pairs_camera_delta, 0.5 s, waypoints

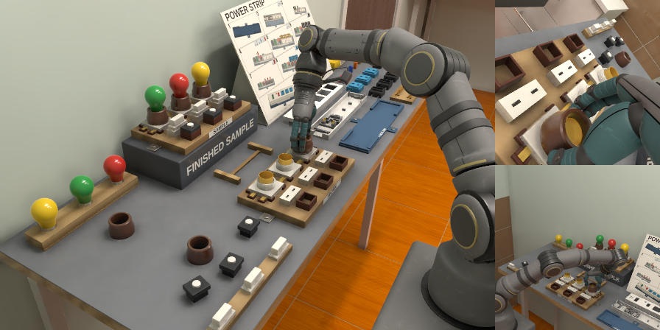R 122 -54 1044, 0 84 54, -38 50 -78, 41, tips 13 12 105, 20 65 106, 5 65 105. Base. Camera 578, 0 -84 -54

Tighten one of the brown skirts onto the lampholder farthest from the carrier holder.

position x=+0 y=+2 z=+0 rotation rx=+0.4 ry=+24.1 rz=+15.7 grip=-14 thumb thumb_x=+1 thumb_y=+17 thumb_z=-3 index index_x=-1 index_y=-10 index_z=-1 middle middle_x=+0 middle_y=-8 middle_z=-2 | base forward=+0 left=+0 turn_left=+0.0
